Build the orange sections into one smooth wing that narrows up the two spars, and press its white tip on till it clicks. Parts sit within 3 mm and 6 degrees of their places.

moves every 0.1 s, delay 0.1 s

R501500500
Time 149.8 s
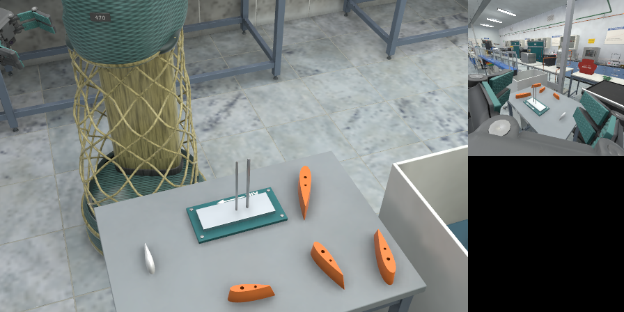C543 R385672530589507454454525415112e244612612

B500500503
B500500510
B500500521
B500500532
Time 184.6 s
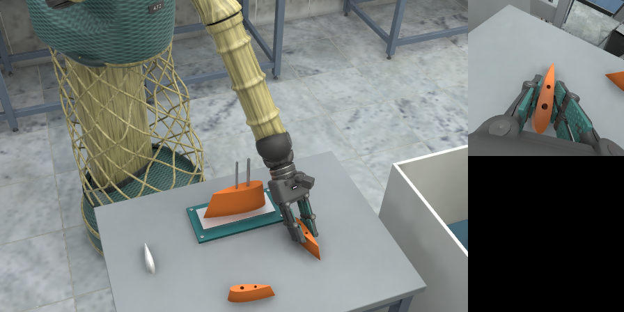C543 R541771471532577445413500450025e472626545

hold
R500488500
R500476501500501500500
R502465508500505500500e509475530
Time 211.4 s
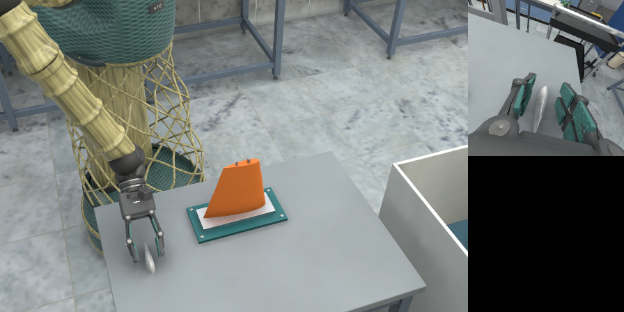C543 R447770454525558423405499468047e379630499

hold
hold
R501499501500500500460
R500500501500500500460
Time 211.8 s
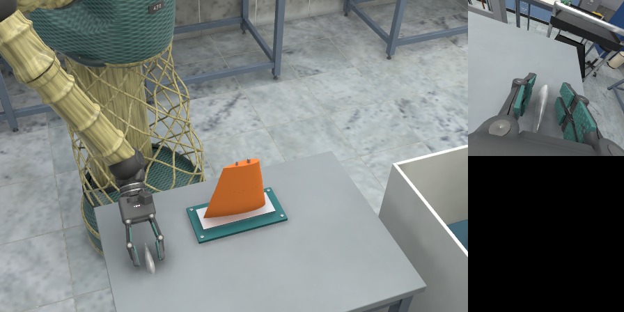C543 R448771454526558423405499468047e378630499

R500500500500500500460
R500500500500500500469
R500499501
hold
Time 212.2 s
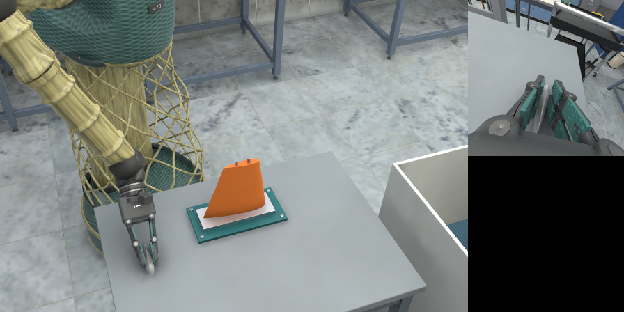C543 R447771454526558423405500468017e378630499

hold
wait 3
R501499502
hold
hold
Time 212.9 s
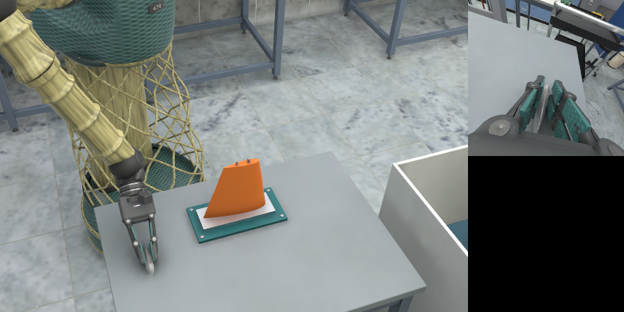C543 R448771454526558423405500468017e378630499

R500499501
hold
R500497501
R500488501
R501476501500499500500
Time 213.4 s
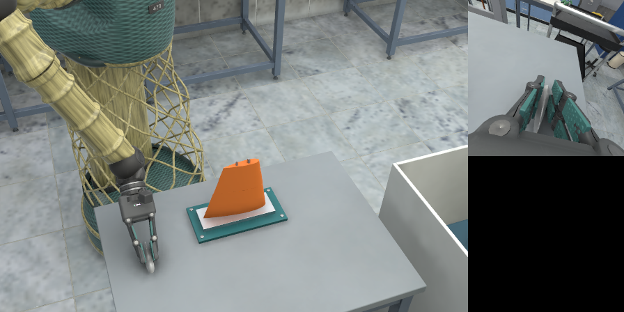C543 R447769454526558423405500468017e377629500

R505463503500494500500e485471514
R509455506499488500500e479465518
R513454509500484500500e473466520
R515457510500482500500e470471519
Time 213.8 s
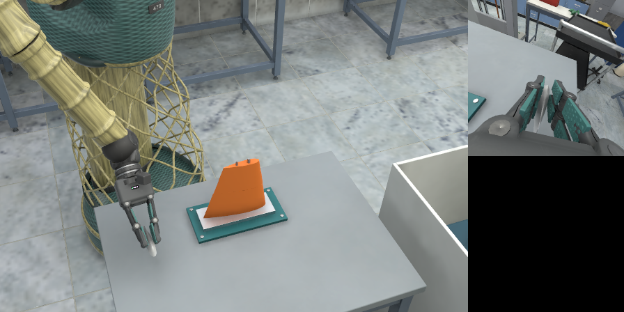C543 R451752457538558428411500454017e368615507

R515461510500481500500e469477518
R515462510500481500500e468481518
R516464511500481500500e468486516
R517465511500481500500e468490514
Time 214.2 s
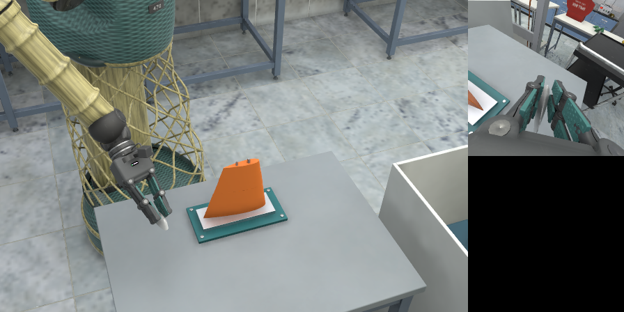C543 R458736461556558441428500431017e355606514

R518468512500481500500e469496511
R519471513500480500500e470502508
R521474514500480499500e472508504
R523477514500481499500e475514500
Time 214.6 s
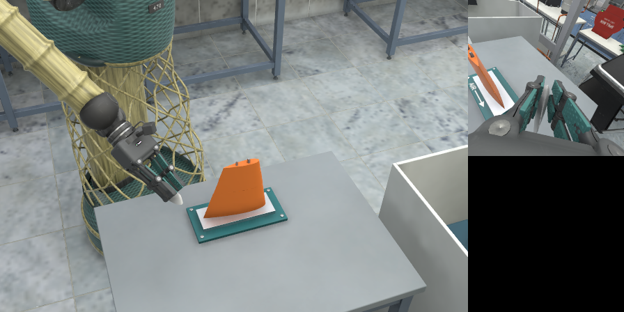C543 R466723467571558459451500413017e344605518

R526481516500481500500
R529486518500481500500
R531491520501481500500
R532495522501480499500
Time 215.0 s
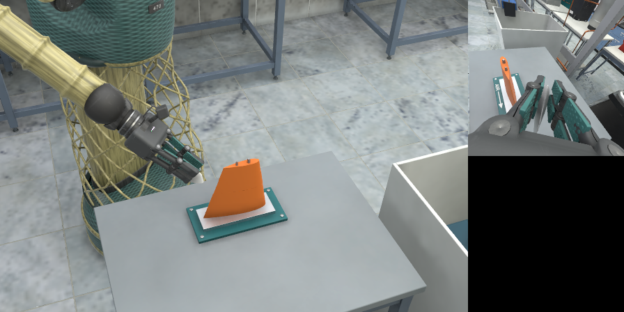C543 R477717475579558481476500403017e338613515

R534498523500480499500
R534500523500481499500
R535500523501481499500
R535500524501481499500
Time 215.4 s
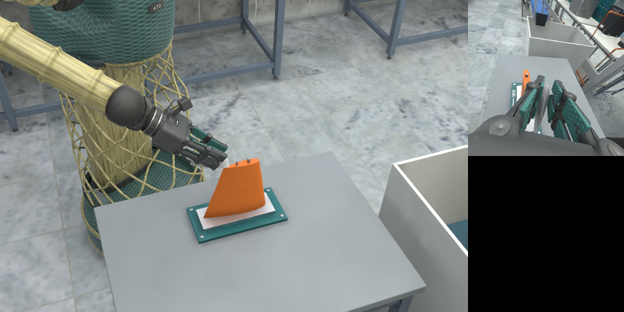C543 R491716485581558504505500400017e341627506

R534500524500481499500e519531481
R532501522500481499500e522529482
R524505516501485500500e519526485
R515509510501490500500e514522489
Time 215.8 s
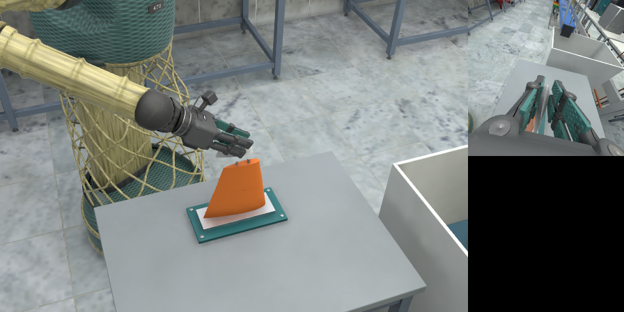C543 R504717494577558525531500405017e350637500

R506507505501495499500e508514494
R502502503
R501500502
hold
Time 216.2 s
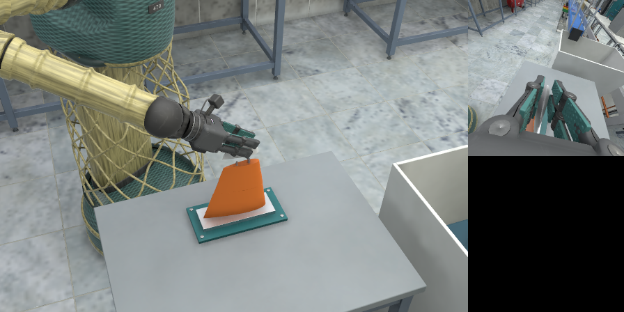C543 R505719495577557529535501406017e352641498

hold
hold
R499500499
hold
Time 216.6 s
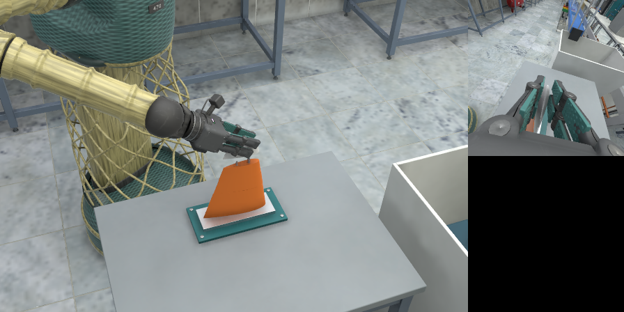C543 R505719495577557529535501406017e352641498

hold
hold
R501502500
R502505500499500500500
R502507500
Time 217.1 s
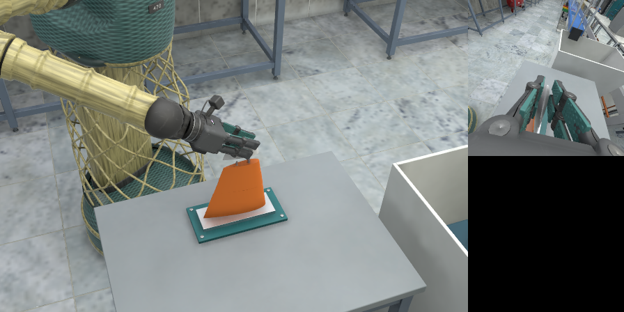C543 R506720494577557529535500406017e352641498

R501507501
R500508501
R500509501
hold
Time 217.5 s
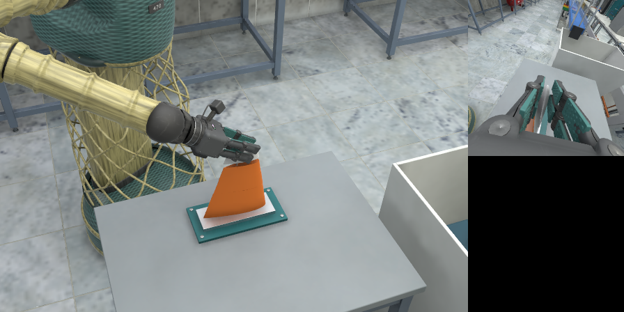C543 R506723495577557529535500406017e353643497

R500502500
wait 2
R500503500
R500506500
R500508500500500501500
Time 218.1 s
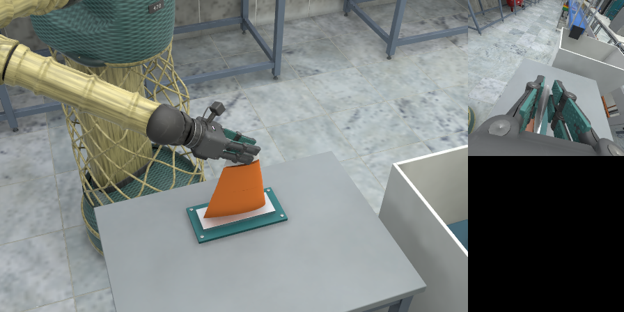C543 R506724495577557529535500406017e353644497

R500509500
R500510500
R500511500
R500512500
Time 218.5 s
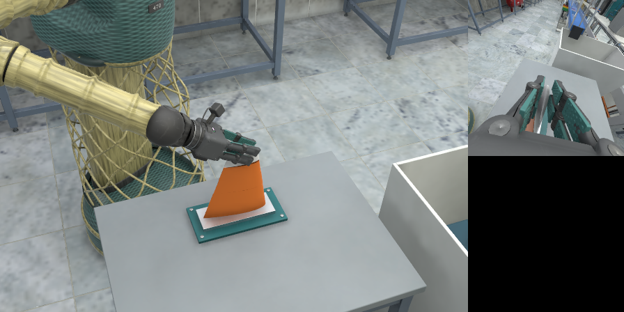C543 R506724495577556529535500406017e353645497

hold
hold
R500510500
R500510500
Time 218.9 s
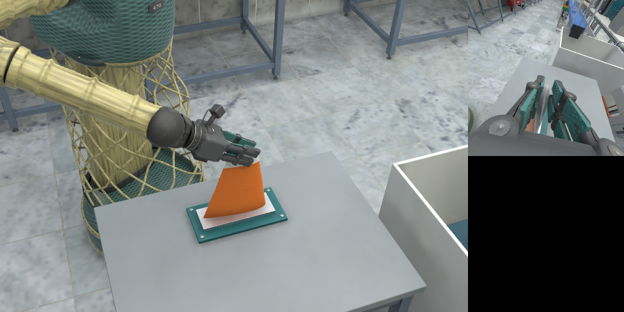C543 R506725495577557529535500406017e354645497

R500512500
R500513500
hold
hold
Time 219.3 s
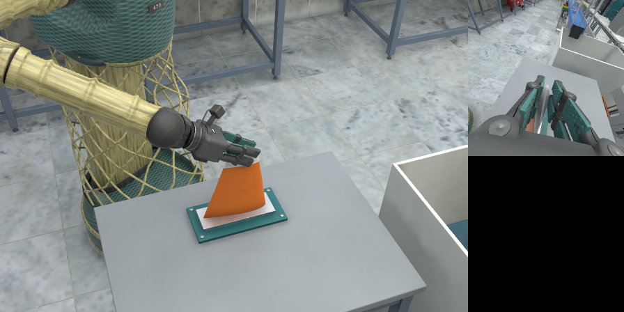C543 R506726495577556529535500406017e353645496

R500506500
R500499500
R500498500
hold
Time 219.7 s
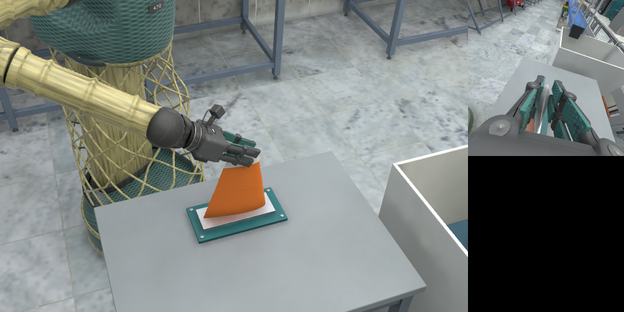C543 R506726495577557529535500406017e354644497

hold
R500499501
R501500501500500500526
hold
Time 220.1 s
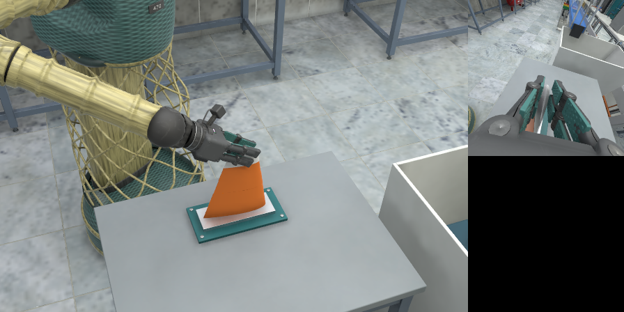C543 R506726495577557529535500406018e354643497

hold
R501500501
R500498501
R496491500
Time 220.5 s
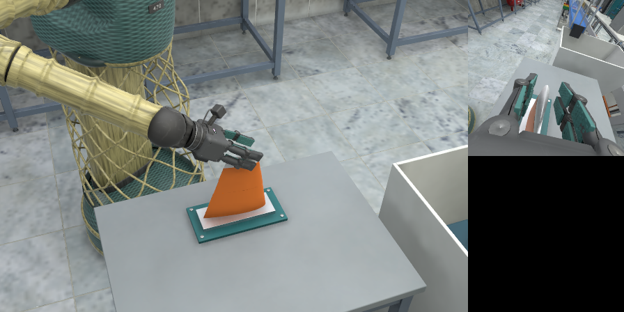C543 R506725495577557529535500406043e354643497

R491482498e487493505
R483471495e478491508
R477464492e472489511
R474461491e469489513
